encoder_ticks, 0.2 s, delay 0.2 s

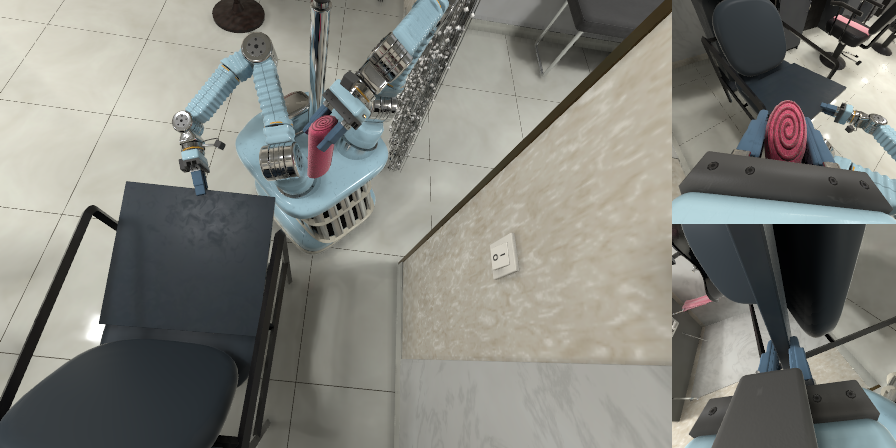R joints 36 -80 -82 135 7 54 -12, -18 -451 566, 89 -38 -24, -19 18 -97, 18. L joints -20 4 48 102 16 45 148, 205 -193 875, -3 -82 -58, -100 3 0, 45. Torso joints 172. Camera 551 -495 1461, -24 32 -92, 63 77 10
2459,1142,1114,3584,2130,2664,1916,18,1821,2092,2596,3210,2231,2556,3727,45,172

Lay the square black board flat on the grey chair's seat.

2364,1113,932,3561,2180,2645,1687,0,1590,2280,2514,3126,2016,2463,3914,35,173
